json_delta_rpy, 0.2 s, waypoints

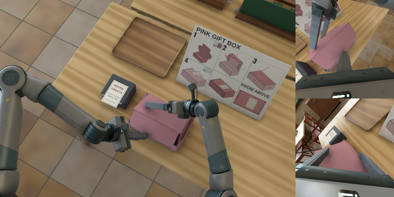R 716 -27 111, 4 74 -67, 59 -56 -59, 128. L 553 -34 127, 44 -50 -75, -75 -66 1, 0. Base. Camera 200 -267 1486, 34 20 -92, 45 -89 -3

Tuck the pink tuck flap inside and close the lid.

{"right": {"position": {"x": -2.4, "y": 0.9, "z": -0.4}, "rotation": {"roll": -0.1, "pitch": 0.5, "yaw": 0.1}}, "left": {"position": {"x": 25.2, "y": -0.9, "z": -17.0}, "rotation": {"roll": 0.1, "pitch": -0.5, "yaw": 0.3}}, "base": {"forward": -0.2, "left": 0.0, "turn_left": 0.0}}
